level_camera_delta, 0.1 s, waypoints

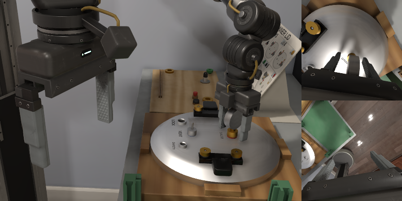R -89 232 393, 0 100 0, -50 0 -86, 110. L 222 473 828, 0 100 0, 54 0 -84, 66. Base. Camera 567, 1 43 90, 100 -2 0

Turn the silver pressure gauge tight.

R499500500 L500500500500493500453 B500500500
